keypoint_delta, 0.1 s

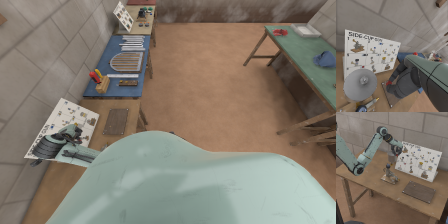R -518 645 180, 0 100 1, -61 -1 79, 1, tips 20 43 148, 22 71 150, 8 54 75, -13 51 67. Base. Camera 942, 0 87 49, 100 0 0

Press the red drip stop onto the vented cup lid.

R482473465499500503505500496t502516494i503484495m500500500r500499501 B500500500
